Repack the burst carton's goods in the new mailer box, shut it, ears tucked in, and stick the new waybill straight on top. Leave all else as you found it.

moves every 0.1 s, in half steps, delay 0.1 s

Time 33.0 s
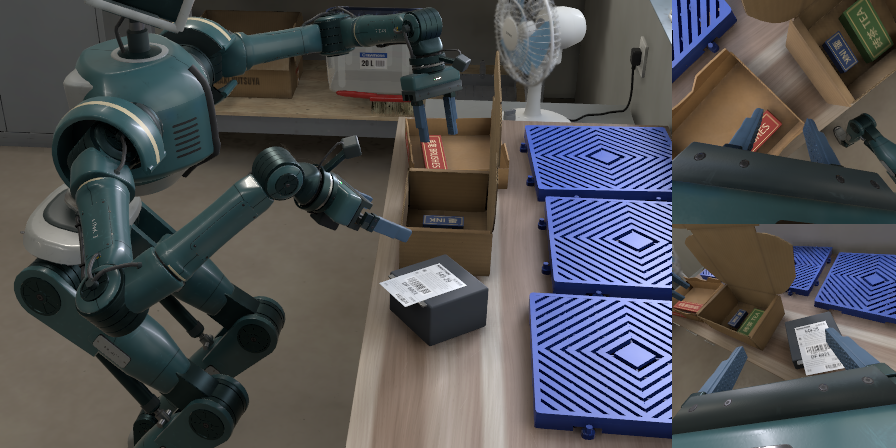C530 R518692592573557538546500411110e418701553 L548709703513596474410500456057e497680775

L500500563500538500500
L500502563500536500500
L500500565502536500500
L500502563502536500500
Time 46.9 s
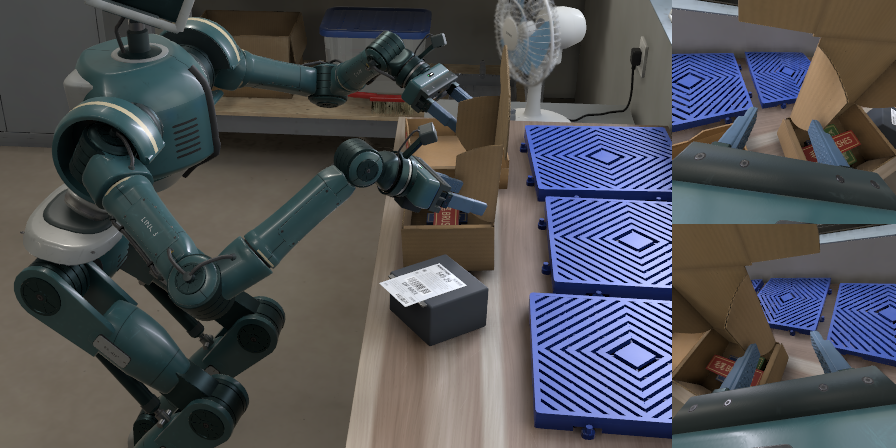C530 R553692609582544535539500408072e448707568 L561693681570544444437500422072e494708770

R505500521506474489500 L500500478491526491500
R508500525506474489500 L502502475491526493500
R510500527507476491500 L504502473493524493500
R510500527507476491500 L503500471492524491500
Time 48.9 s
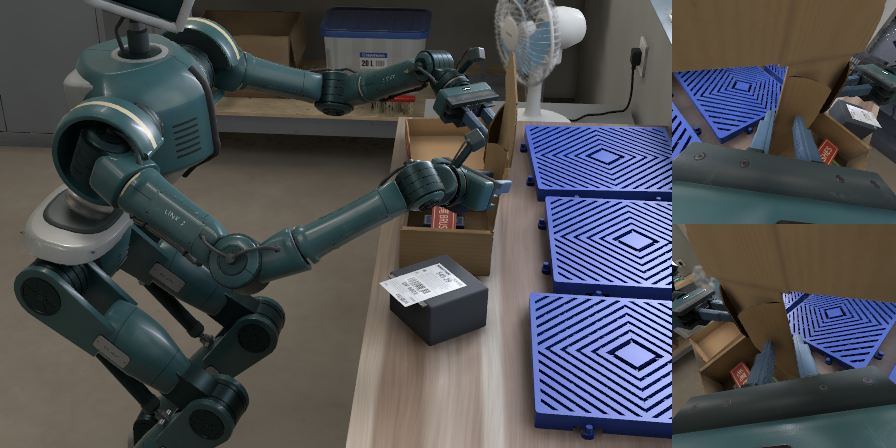C530 R567692623566533567569507428023e462705582 L570693664546533417414493450022e498708759

R498502511501498496500 L494502491499502496500
R494502511500498490500 L491502491499502492500
R486502512499498482500 L483504493497502482500
R482502511496498474500 L478504491496502474500
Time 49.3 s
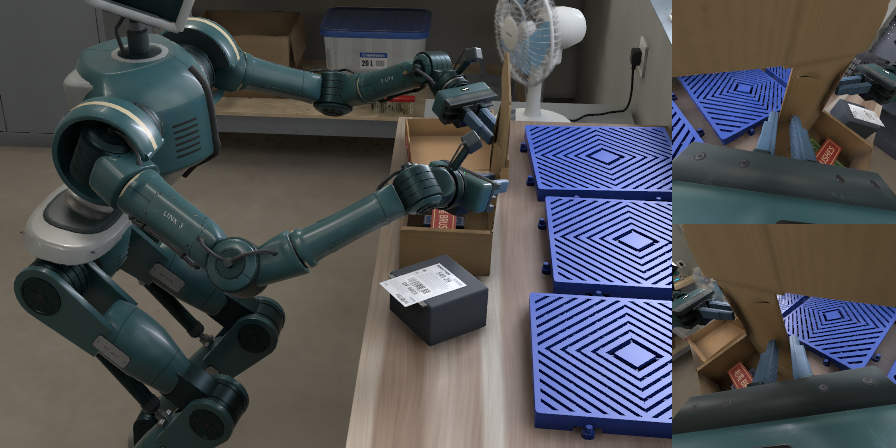C530 R566692623568530567570504428018e461707582 L570693665547531417414497450018e498709760

R478504512497498468500 L474504492497502470500
R478504512497500468500e470550501 L474506492497502468500
R477506510497500468500 L472506492497502468500
R477506510495498468500 L472508492497504468500
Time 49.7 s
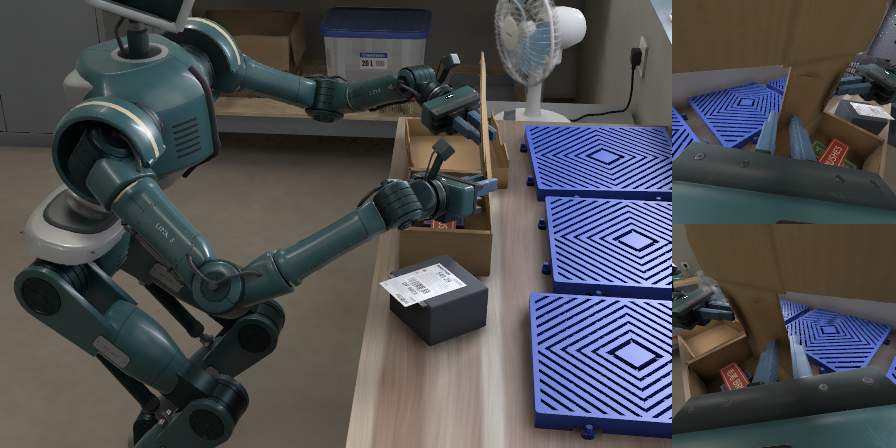C530 R561692624573516566568486428018e455715580 L565693665553516417415514449018e493714765

R479508509495498468500 L472510492499504470500
R479508509495500468500 L472512492499502470500
R479510509497500468500 L472512492499502468500
R482510511496498472500 L475514494497502470500
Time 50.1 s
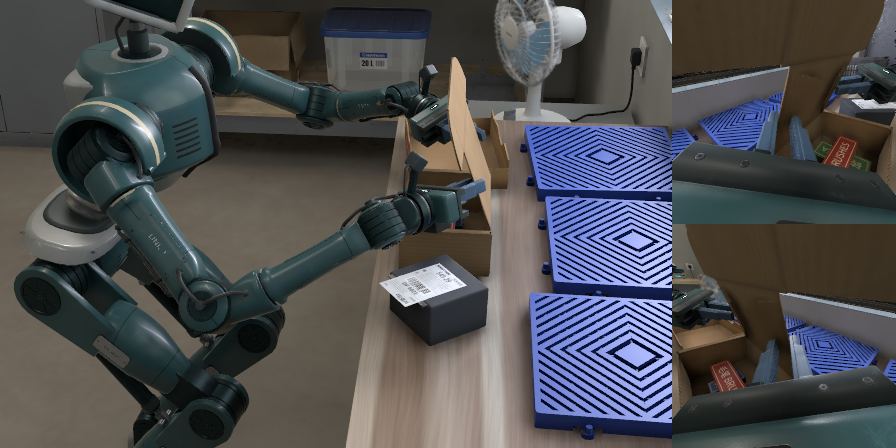C530 R557694624575501566563468429018e449724581 L561694666555501416420531448018e488720768

R487508510497498482500 L483510493499502482500
L491508491
hold
hold
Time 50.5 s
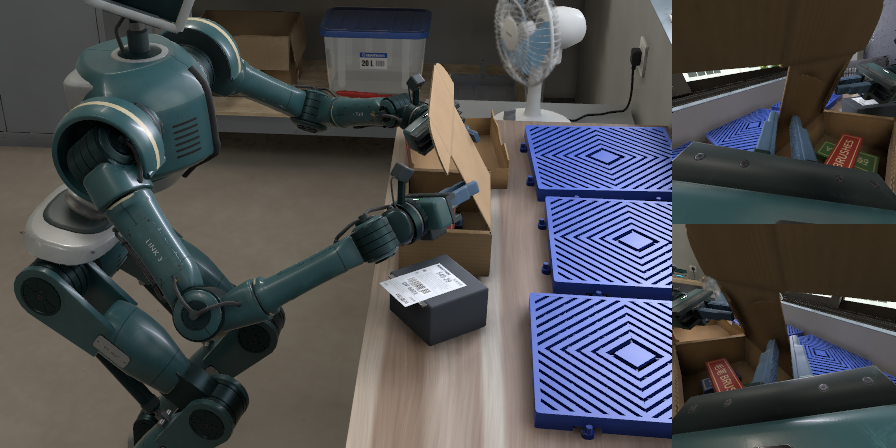C530 R555694625574494567559461430018e446729584 L559695666555493417425539448018e485722770

R499500506500500502540 L495504493503502504540
R499500506501500504540 L495502495503502506540
R500498500500498510540 L498500500502502510540
R499498492501498516540 L501498508501502516540
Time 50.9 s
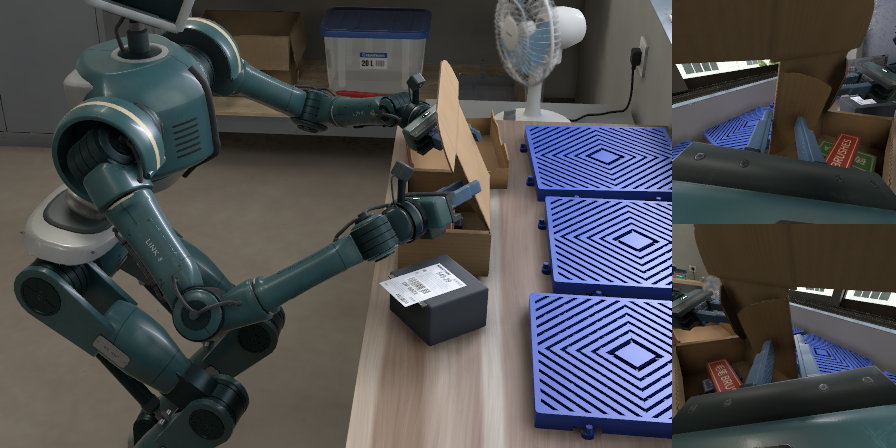C530 R555694625574495567560462430034e446729583 L558695666554496416423538449036e486722770

R486502476501500518540 L492502526503500516540
R472508462501504516540 L478506540503498516538
R459508462501512516532 L464508542505490517500
R452504469501520518500 L459504537505480517500e468526515
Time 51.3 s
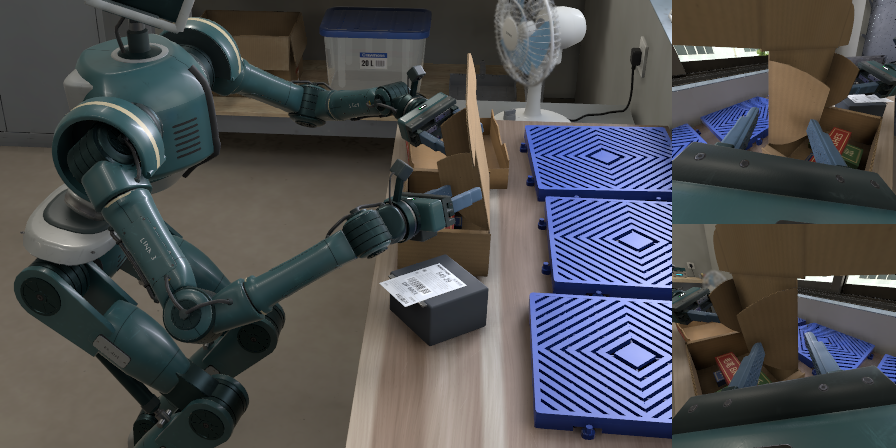C530 R549696619577505564563472427064e440726575 L554696673556506417420528447077e482722775

R452496477501526520500 L458500529505474517500e473534496
R455490485499528520500 L461492524505470519500
R460478492500526522500 L466478516506472523500
R465466498502524526500 L469464511506474525500
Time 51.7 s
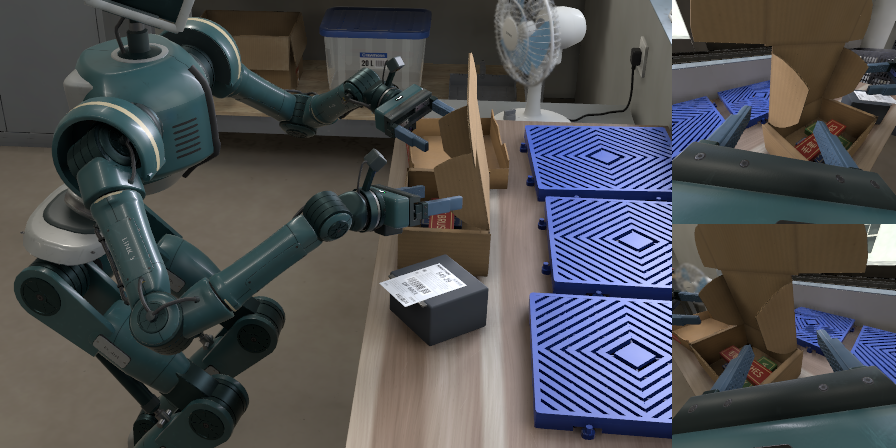C530 R540694616586518549551480417088e431721566 L546694679570518430428519433088e479728772

R472452500502524528500 L471452507506476527500
R474448502503522530500 L472448504504478528500
R472448502501520530500 L472448502505480530500
R470448503501520530500 L472448502507480531500
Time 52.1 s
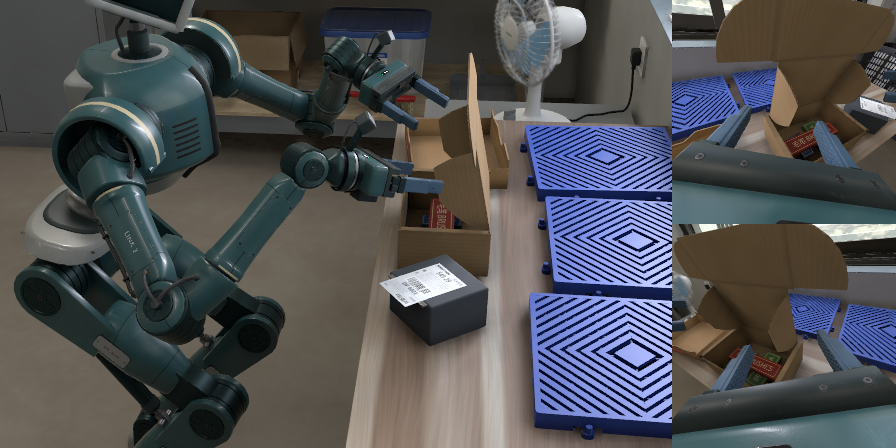C530 R534685616587533536541490409088e436716565 L541685680574533442436510424088e488723765

R470448505501520530500 L470448503507480531500e562422445
R470450505500518528500 L470450503505480530500e553410465
R477458506502516524500 L474458504504482524500e540412481
R482470503501512518500 L483470505505488515500e523430494
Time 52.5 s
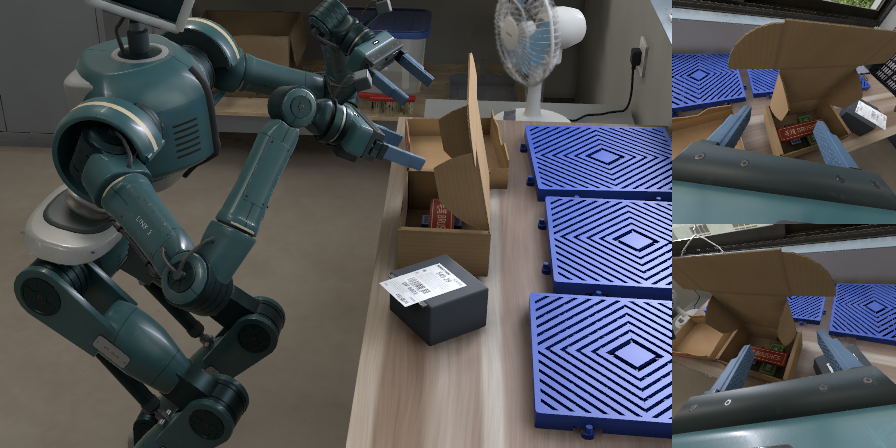C530 R528674617583551524529498404088e447703566 L535675681573551454446501416088e500707754

R492486501500506510500 L490484502504494510500e512460498
L498494500501498504500
R500500500
hold
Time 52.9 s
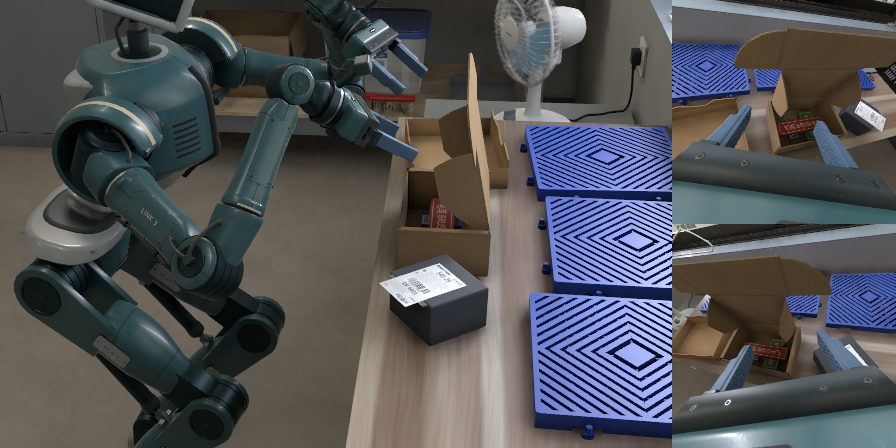C530 R526671617580556521525500403088e451697567 L533672681572556459450500413088e503698753

R502496502 L502498500
R521484503499498504500 L519484495503502504500e505468507
R541466505497498509500 L539464488503502508500e510434513
R560450507498498512500 L558446485504502510500e512418498
